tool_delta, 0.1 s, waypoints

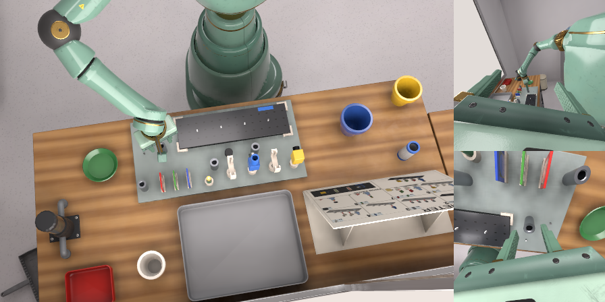R -187 1280 420, 0 100 1, -86 0 -51, 46. L 314 845 693, -95 7 -30, -25 42 87, 110. Base. Camera 1367, 1 96 30, 100 -1 0

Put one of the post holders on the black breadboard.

R499500516500500499500 L500500500500500500500 B500500500
